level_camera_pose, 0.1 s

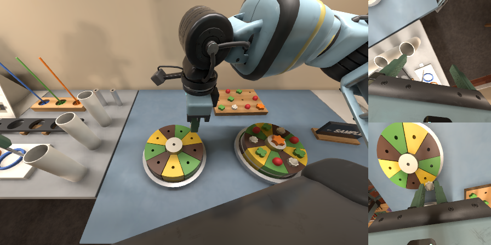R 28 269 221, -1 100 0, -1 0 100, 24. L -363 187 68, 1 100 -1, -62 0 -79, 110. Base. Head -16 50. Camera 382, 0 77 64, 100 0 0
R507567305499600500499500600024 L409547267501600499438500421110 B500500500 E500500

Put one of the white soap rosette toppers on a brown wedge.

R495567294499600500500500600018
